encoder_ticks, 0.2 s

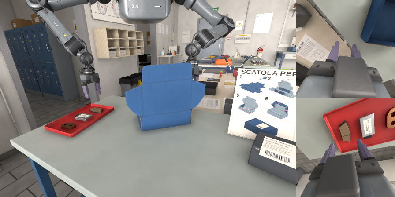R joints 12 80 -75 119 -32 -35 60, 172 -374 119, 2 1 -100, 74 -67 1, 71. L joints 27 48 -67 113 -70 -50 136, 303 204 140, 10 -1 -99, -1 -100 1, 40. Torso joints 645. Base. Camera 1039 -203 377, -92 18 -35, 20 98 -4
2187,2956,1192,3406,1684,1645,2726,71,2357,2589,1286,3330,1249,1479,3591,40,645,0,0,2048

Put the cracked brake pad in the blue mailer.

2177,2978,1185,3403,1697,1666,2676,71,2354,2600,1289,3336,1246,1489,3591,40,645,0,0,2048
